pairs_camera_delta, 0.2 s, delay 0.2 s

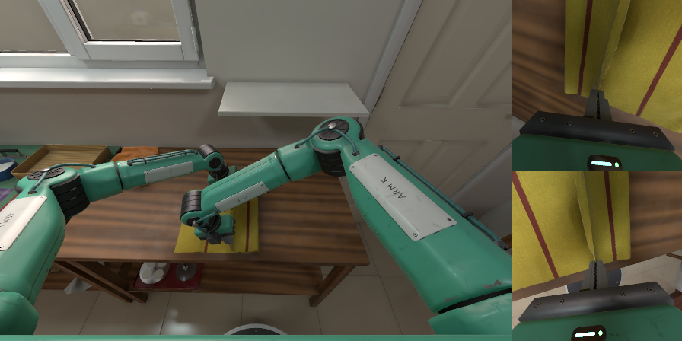R -91 229 662, 31 63 71, 95 -22 -21, 2. L -87 82 808, 31 60 73, -95 23 21, 3. Base. Head 0 45. Camera 681, 0 -70 -71

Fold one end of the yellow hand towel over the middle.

R: position x=-7 y=+16 z=+15 rotation rx=+0.2 ry=+1.1 rz=-1.1 grip=-2 | L: position x=-8 y=+15 z=+17 rotation rx=-0.2 ry=+1.4 rz=-1.4 grip=-3 | base forward=+0 left=+0 turn_left=+0.0
